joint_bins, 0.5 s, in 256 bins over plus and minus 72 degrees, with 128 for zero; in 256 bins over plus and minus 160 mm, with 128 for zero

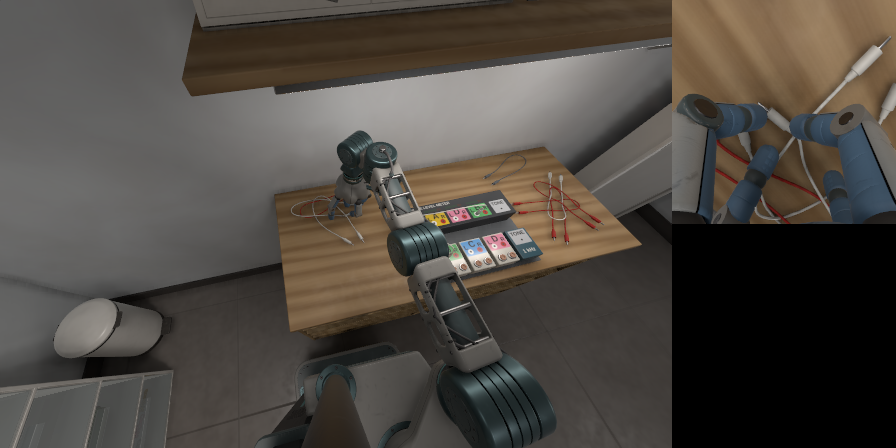R joints -44 -52 79 11 -29 90 -68, 93 650 45, 0 0 -100, -98 -21 0, 84, tips 0 -33 158, 20 0 157, 0 70 164, -20 0 158. Torso joints 523. Base. Head 78 60. Camera -46 229 698, 10 49 -87, 98 -21 0

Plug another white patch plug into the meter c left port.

138 114 116 140 144 128 156 187 128 128 128 128 128 128 128 149 120 128 128 128 128 128 128 128 128 128
